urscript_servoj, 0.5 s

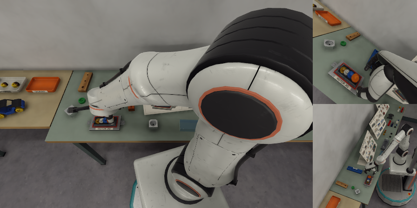R joints -41 -2 140 -61 32 87, 429 238 866, -8 8 -99, 98 -15 -9, 44, tips 21 22 175, 22 112 176, 9 62 105, -14 57 94, -30 55 84. Torso joints 469. Camera 8 138 1523, 53 -16 -83, -28 -96 0
servoj([-0.7070, -0.0301, 2.4353, -1.0569, 0.5580, 1.5159])
rq_move(173)
set_thumb([0.021, 0.022, 0.175])
set_index([0.022, 0.112, 0.176])
set_middle([0.009, 0.062, 0.105])
set_ring([-0.014, 0.057, 0.094])
set_little([-0.030, 0.055, 0.084])
set_torso([0.469])

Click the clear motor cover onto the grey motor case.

servoj([-0.6474, -0.0812, 2.4287, -0.8394, 0.6784, 1.5492])
rq_move(171)
set_thumb([0.021, 0.021, 0.175])
